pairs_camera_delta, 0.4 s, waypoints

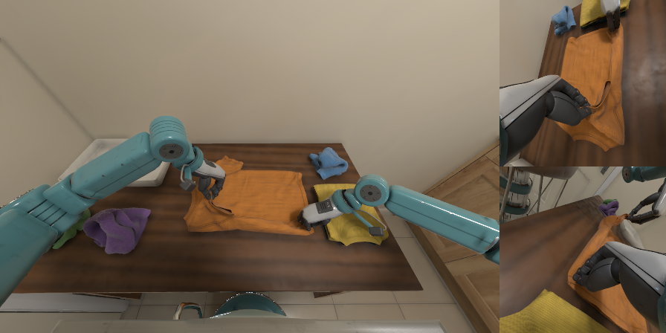R 191 195 542, -1 66 75, -100 -1 0, 0, tips 13 46 122, 21 46 124, 4 47 124. L -122 86 491, -26 79 55, -71 23 -67, 0, tips 19 -47 121, 22 -55 125, 6 -51 124. Base. Head 0 49. Camera 1353, 0 -66 -75

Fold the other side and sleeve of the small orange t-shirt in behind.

R: position x=+1 y=+2 z=+1 rotation rx=-0.2 ry=+0.1 rz=-0.1 thumb thumb_x=+8 thumb_y=+31 thumb_z=-18 index index_x=-4 index_y=-23 index_z=-13 middle middle_x=+1 middle_y=-11 middle_z=-6 | L: position x=+3 y=-10 z=+44 rotation rx=-3.7 ry=-8.1 rz=-3.4 thumb thumb_x=+2 thumb_y=-28 thumb_z=-16 index index_x=-3 index_y=+25 index_z=-13 middle middle_x=-1 middle_y=+8 middle_z=-5 | base forward=+0 left=+0 turn_left=+0.0 | head pan=+0.1 tilt=+0.0
